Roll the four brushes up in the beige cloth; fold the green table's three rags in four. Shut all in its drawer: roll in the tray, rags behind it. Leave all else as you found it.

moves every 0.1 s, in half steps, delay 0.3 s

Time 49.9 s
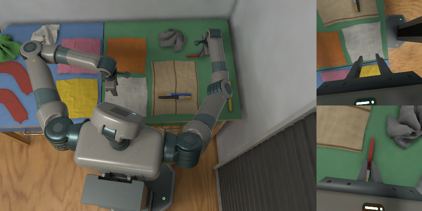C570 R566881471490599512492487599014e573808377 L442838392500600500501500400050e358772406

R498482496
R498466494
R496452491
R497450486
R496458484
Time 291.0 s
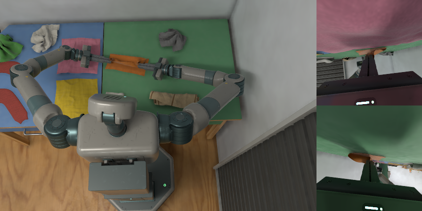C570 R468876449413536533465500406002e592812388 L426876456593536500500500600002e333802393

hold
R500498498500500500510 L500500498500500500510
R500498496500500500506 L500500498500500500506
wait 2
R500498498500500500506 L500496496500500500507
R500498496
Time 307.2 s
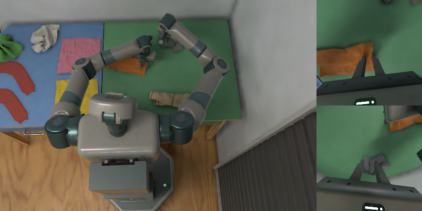C570 R517855476512598517418500558040e570808408 L477883450496600501597504478021e403818412

L490506499500500502495
L490506499
L490506499500500502496
L490506499500500504500
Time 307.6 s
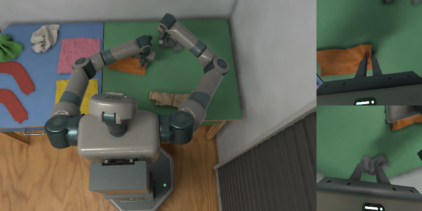C570 R517855476512598517418500558040e570808408 L476883450495600501597505478013e402818412

L488506499500500504497
L488506499500500504500
L488508499500500504497
hold
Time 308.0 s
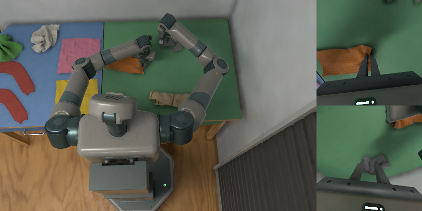C570 R517855476512598517418500558040e570808408 L475883451494600502597507477005e402817412

L492506497500498504500
hold
hold
hold
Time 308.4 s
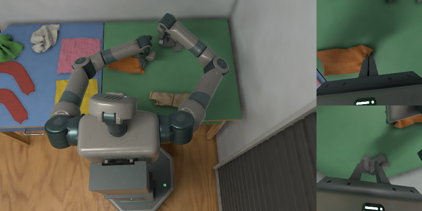C570 R517855476512598517418500558040e570808408 L474883451492600502597508478002e403817412

L484492500499500492500
L476476502496500484500e450494501
L468460505496500478500
L468452505493500475500
L468454503493500475500
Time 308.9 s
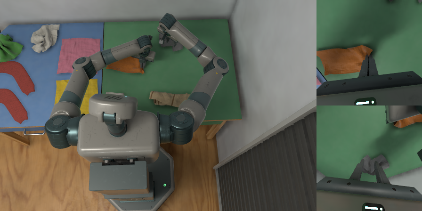C570 R517855476512598517418500558040e570808408 L472882451495600501597505478002e399817412

R500498496 L468456503493500475500
L468460505493500473500
L466464505493500473500
L464466506493500473500
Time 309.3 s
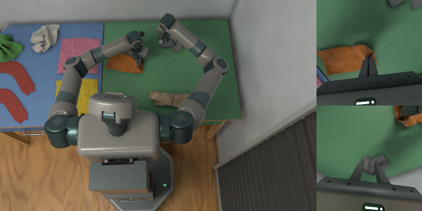C570 R517855476512598517418500558040e570808408 L468875452507600498597492478002e388816412

L462466506495500472500
L462468506495500472500
L462470506495500470500
L462472506493500471500
